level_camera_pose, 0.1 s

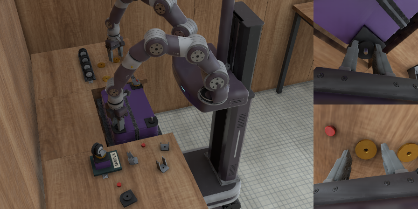R -249 1246 1848, 0 100 0, -69 0 -73, 62. L -189 1223 1257, 0 100 0, 73 0 -69, 31. Base. Camera 1273, -1 66 75, 100 1 0
R438811712500600500431500427062 L453806564500600500573500431031 B500500500

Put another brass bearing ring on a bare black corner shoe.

R438814712500600500431500427062 L452808564500600500573501431000
